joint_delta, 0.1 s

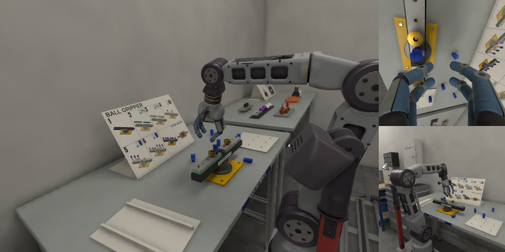R joints -5 -20 109 -12 75 -3, 648 -20 152, 28 -17 -94, 95 18 25, 31, tips 18 -24 147, 18 24 147, -18 23 147, -18 -23 146. Torso joints 113. Base. Camera 254 590 424, 59 -75 -30, -80 -60 -8

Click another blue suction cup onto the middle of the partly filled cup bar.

R401523554309432521501t500500500i500500500r500499500 B500500500
